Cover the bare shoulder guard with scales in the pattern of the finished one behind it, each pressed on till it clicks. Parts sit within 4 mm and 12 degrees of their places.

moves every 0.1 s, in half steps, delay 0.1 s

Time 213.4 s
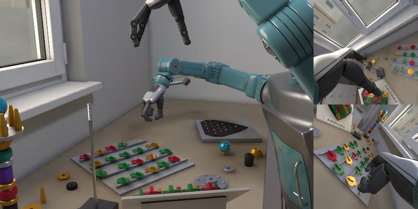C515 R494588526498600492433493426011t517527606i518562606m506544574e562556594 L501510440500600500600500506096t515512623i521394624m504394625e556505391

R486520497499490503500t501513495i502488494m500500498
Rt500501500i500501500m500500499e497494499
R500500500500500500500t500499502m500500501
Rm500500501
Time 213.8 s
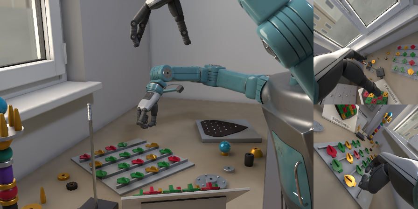C515 R489595525497599490441491420001t518534604i519557604m506543573e559558592 L501510440500600500600500506096t515512623i521394624m504394625e556505391

R500500500t500498501
hold
Re502482499
Re501470497
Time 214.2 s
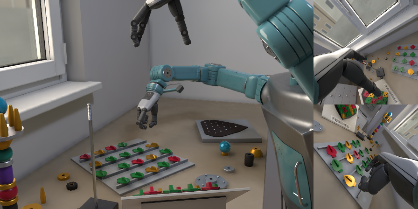C515 R489595525498600491441491420009t518530606i518564607m506543574e559557592 L501510440500600500600500506096t515512623i521394624m504394625e556505391

Re504466499
Re504468499
Re500468496
Re503468497
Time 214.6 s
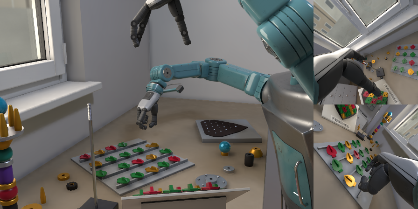C515 R489595525498600491441491420009t518530606i518564607m506543574e560551592 L501511440500600500600500506096t515512623i521394624m504394625e556505391

Re503468497
Re502466493 Le500498500
hold
hold
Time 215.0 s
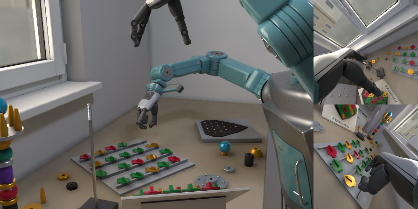C515 R489595525498600490441491420009t518530606i518564607m506543574e561544591 L501510440500600500600500506096t515512623i521394624m504394625e557505391

hold
hold
hold
Re498520507
Re498536507 Le499502503
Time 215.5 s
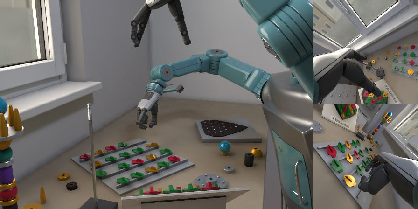C515 R489595525498600491441491420009t518530606i518564607m506543574e561543591 L501510440500600500600500506096t515512623i521394624m504394625e557505391

Re498540507
Re497530503
Re497534503
Re494534500
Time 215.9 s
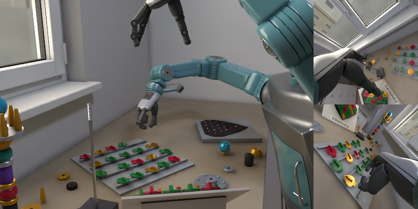C515 R489595525498600491441491420009t518530606i518564607m506543574e560550592 L501510440500600500600500506096t515512623i521394624m504394625e556505391

Re499532503
Re498530501
Re498532501
R500500500
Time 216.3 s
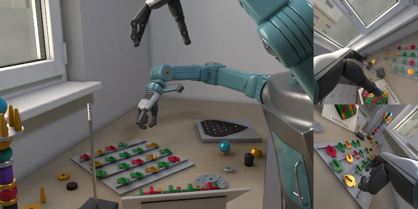C515 R489595525497600491441491420009t518530606i518564607m506543574e559557592 L501510440500600500600500506096t515512623i521394624m504394625e557505391

hold
hold
hold
hold
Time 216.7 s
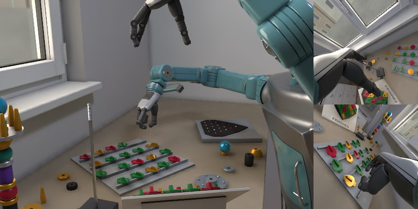C515 R489595525498600491441491420009t518530606i518564607m506543574e559559592 L501510440500600500600500506096t515512623i521394624m504394625e556505391

R503524501499504503500
R505546502498506505500
R508554503498506507500
R504544500498506505500
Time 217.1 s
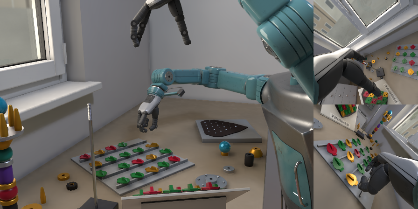C515 R489599525496599490439489421009t518530606i518564607m506543574e561561593 L501510440500600500600500506096t515512623i521394624m504394625e556505391

R504526500
hold
R500500500
hold
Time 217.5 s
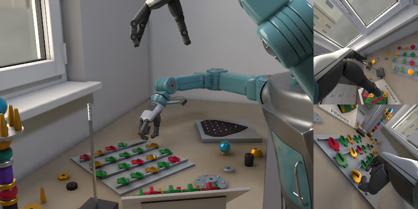C515 R490605525493599489437487423009t518530606i518564607m506543574e563563594 L501510440500600500600500506096t515512623i521394624m504394625e556505391

hold
R509510495498498501500t500505500i500496501
R517520487
R520522486500498500500i500495500
R515516490500498500500i501495500
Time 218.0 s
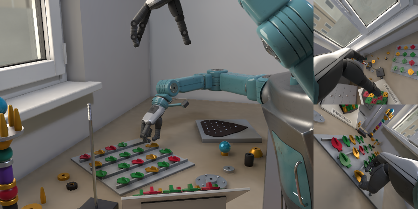C515 R492608523493599488438486423004t518534606i518561608m506543574e564563595 L501510440500600500600500506096t515512623i521394624m504394625e556505391

R510510494t500501500i501495500
Rt500501500i501495500
Rt500502500i500495500
Rt500503500i500495499
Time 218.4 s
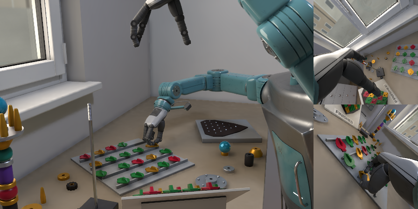C515 R494610522493599488439487422000t518535606i519555608m506543574e564564595 L501510440500600500600500506096t515512623i521394624m504394625e556505391

Rt500503500
Rt500500499i500499499
Rt501502498i501497498m500500499
R500496500t501504497i501495497m500500497
R500488500
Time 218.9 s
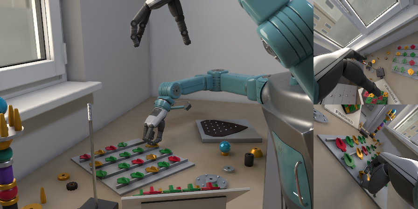C515 R494609522493599488439487422000t518536606i519553608m507543574e564564595 L501510440500600500600500506096t515512623i521394624m504394625e556505391

R503472501500498500500t500505497i501494497m500500497
R508454503499496498500m500500497
R524442512499494498500m500500497
R550442524501490497500t501506497m500500497
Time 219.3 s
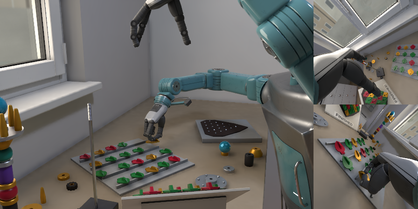C515 R495604523494599488440487421000t518536606i519552608m507543570e565562595 L501510440500600500600500506096t515512623i521394624m504394625e556505391

R574454536501488497500
R590472545501484497500m500500497
R599488550501482497500
R603498550502480495500m500500497
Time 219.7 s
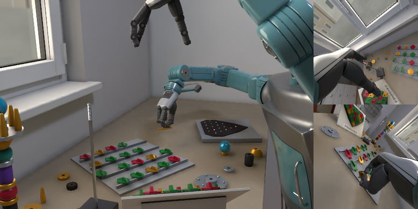C515 R508594529496599488446488417000t518536606i519552608m507544567e577560600 L501510440500600500600500506096t515512623i521394624m504394625e556505391

R603500550502480495500
R602502548502480495500
R603502550502480493500m500501499e601500500
R603502550502478493500
